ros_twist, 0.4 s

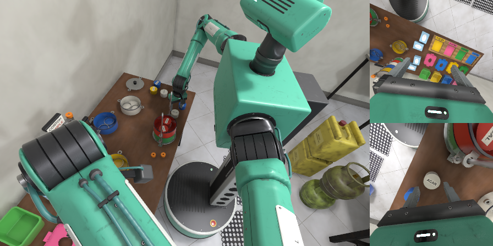R 291 -340 843, 1 1 -100, 85 52 1, 64. L 427 403 1314, 1 1 -100, 0 100 1, 110. Base. Camera 303 505 1747, -7 -62 -78, -99 -6 13

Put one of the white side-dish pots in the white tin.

right_twist: {linear: {x: 0.002, y: 0.001, z: -0.098}, angular: {x: -0.02, y: 0.01, z: 0.00}}
right_gripper: {position: 0.064}
left_twist: {linear: {x: 0.000, y: 0.000, z: 0.000}, angular: {x: 0.00, y: 0.00, z: 0.00}}
left_gripper: {position: 0.110}
cmd_vel: {linear: {x: 0.000, y: 0.000}, angular: {z: 0.000}}
